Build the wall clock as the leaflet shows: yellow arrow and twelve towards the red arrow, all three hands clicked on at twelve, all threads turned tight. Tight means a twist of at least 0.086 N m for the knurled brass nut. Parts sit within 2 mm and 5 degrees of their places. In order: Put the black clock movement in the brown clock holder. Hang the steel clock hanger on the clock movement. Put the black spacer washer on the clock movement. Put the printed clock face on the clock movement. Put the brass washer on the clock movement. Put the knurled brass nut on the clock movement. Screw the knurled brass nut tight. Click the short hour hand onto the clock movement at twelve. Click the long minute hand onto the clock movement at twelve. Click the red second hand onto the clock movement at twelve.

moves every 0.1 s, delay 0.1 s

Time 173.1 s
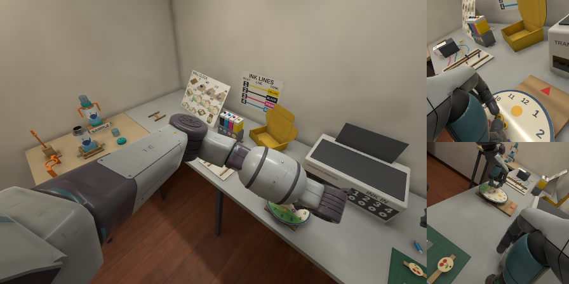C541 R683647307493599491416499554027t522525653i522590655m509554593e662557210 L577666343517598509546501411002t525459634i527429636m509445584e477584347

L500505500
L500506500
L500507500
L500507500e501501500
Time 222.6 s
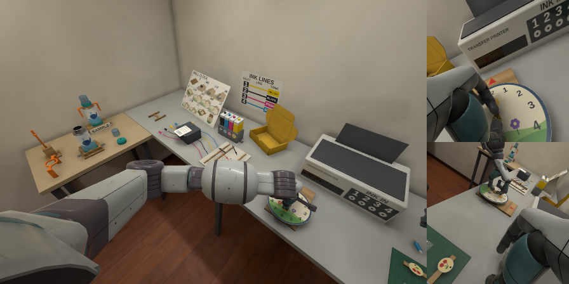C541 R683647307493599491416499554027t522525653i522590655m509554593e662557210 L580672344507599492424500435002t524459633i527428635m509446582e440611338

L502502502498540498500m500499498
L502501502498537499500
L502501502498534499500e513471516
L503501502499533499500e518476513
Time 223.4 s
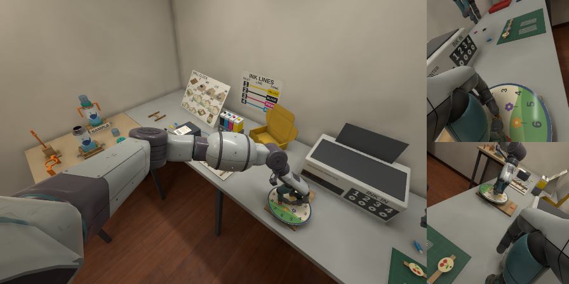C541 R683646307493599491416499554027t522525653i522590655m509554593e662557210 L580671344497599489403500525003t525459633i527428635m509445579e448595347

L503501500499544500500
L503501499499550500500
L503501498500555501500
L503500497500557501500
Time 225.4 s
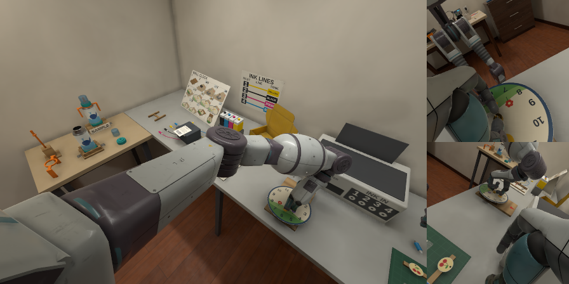C541 R683647307493599491416499554027t522525653i522590655m509554593e662557210 L580672342491599508568500573003t526459633i527426635m509445579e504586334

Lt499506500i499493500m500500507
Lt499509502i499491500m500500507
Lt499511502i499490500m499500508
Lt499511501i499490500m499501506
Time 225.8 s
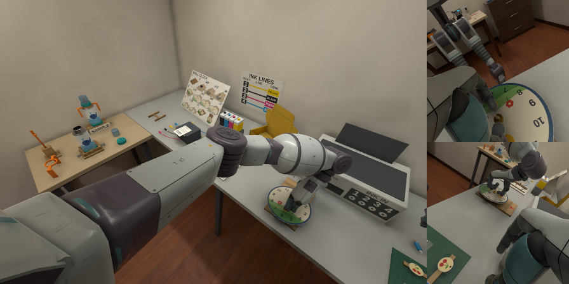C541 R683647307493599491416499554027t522525653i522590655m509554593e662557210 L580671342491599508568500573018t525469635i525416635m509445588e504586334

Lt499506500m500500505
Lt500502498
hold
hold
hold
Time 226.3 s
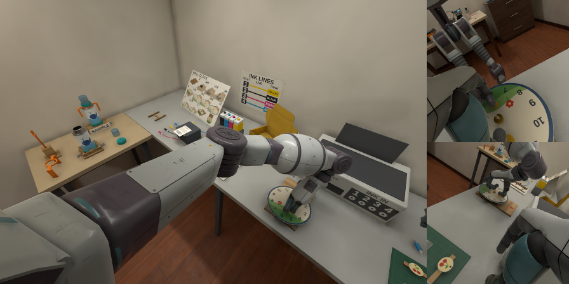C541 R683647307493599491416499554027t522525653i522590655m509554593e662557210 L580671342491599508568500573026t524474633i525409635m509445593e504586334

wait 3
L500498500
L500496500
L500493500
L500490500
L500487500
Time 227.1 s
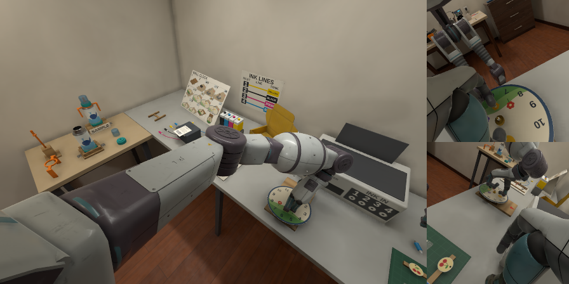C541 R683647307493599491416499554027t522525653i522590655m509554593e662557210 L579669342491599508568500573026t524474633i525409635m509445593e504585335

L500486500
L500488500
hold
L500498500
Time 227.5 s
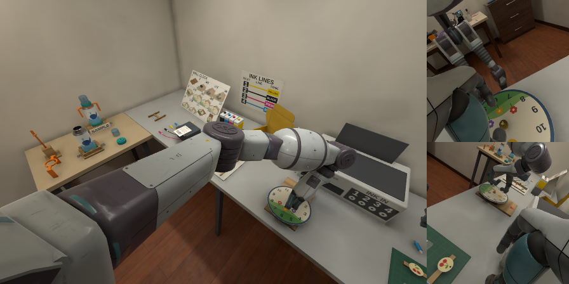C541 R683647307493599491416499554027t522525653i522590655m509554593e662557210 L580664342491599508568500573026t524474633i525409635m509445593e503583336

Le501496501
hold
L500500500
L500500500500498500500t500502500i500498500
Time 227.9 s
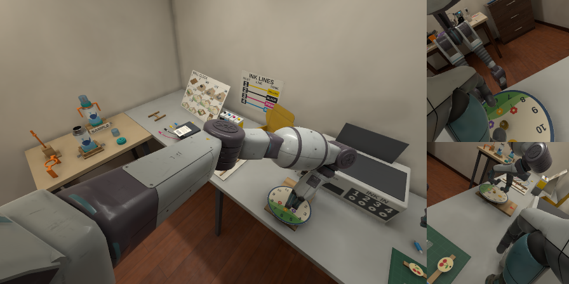C541 R683647307493599491416499554027t522525653i522590655m509554593e662557210 L579664342491599508568500573026t524474633i525409635m509445593e503582336

L500496500500491499500t497505506i498495505
L500493501499482498500t495508512i498495509
L500491502498473497500t496510515i497491514
L499492503498467496500t500508512i499491513
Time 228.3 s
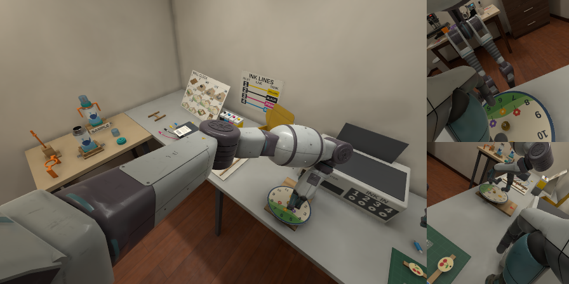C541 R683647307493599491416499554027t522525653i522590655m509554593e661557210 L580662342492599506555500584036t521481643i523403643m509445593e500582338

L499493503498464496500t502510508i499489508e463508515
L499493503498463496500t503508504i500493504e458507515
L499494502498464495500t503506501i500496501e455509513
L499496501499467495500t502503500e454511511
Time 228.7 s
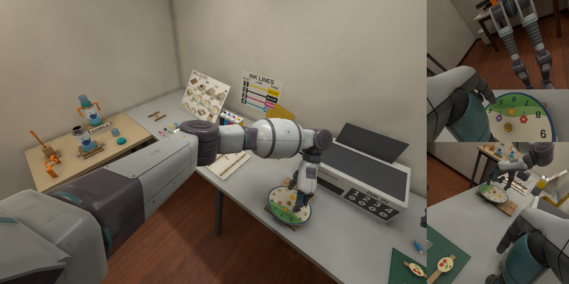C541 R683647307493599491416499554027t522525653i522590655m509554593e662557210 L580659343496600501501499600055t523493653i521390655m509445593e482586344

L499498501500472496500t499501500e460510508
L500499500500479496500t497501500
L500500500499488497500
Lt499500500
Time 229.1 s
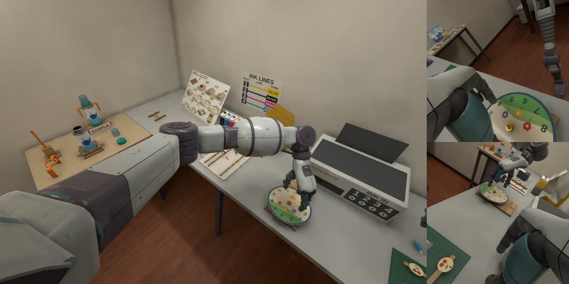C541 R683646307493599491416499554027t522525653i522590655m509554593e662557210 L580658343500600500472499596057t522495653i521390655m509445593e472589346

hold
L500500500500500500500
L500500500
hold
L500501500
L498507500501500500500
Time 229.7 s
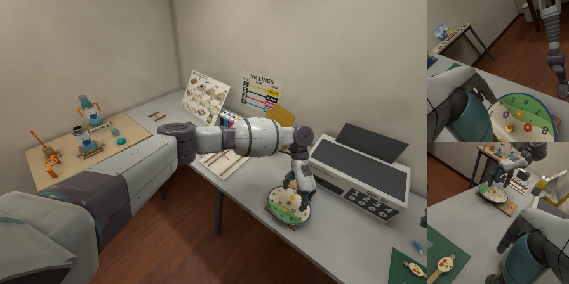C541 R683647307493599491416499554027t522525653i522590655m509554593e662557210 L580658343500600500470500595057t522495653i521390655m509445593e470590346

L497513500
L497516500
L499515501
L500514500
